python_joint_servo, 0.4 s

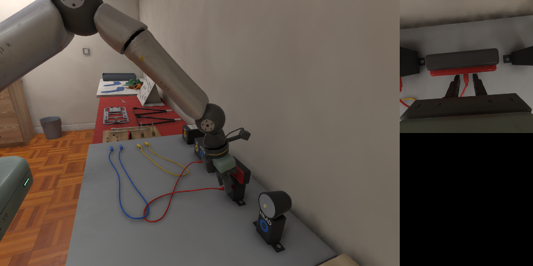R joints -10 49 -24 91 38 31 -34, 672 -67 52, 28 0 -96, -1 -100 0, 30. Torso joints 517. Base. Camera 393 -506 424, 37 85 -37, 92 -38 4
arm.servo_j([-0.173, 0.849, -0.421, 1.587, 0.664, 0.549, -0.601])
arm.gripper.move(0.030)
torso.move(0.517)
base.move(0.000, 0.000, 0.000)

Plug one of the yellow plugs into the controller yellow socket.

arm.servo_j([-0.197, 0.751, -0.408, 1.667, 0.625, 0.557, -0.652])
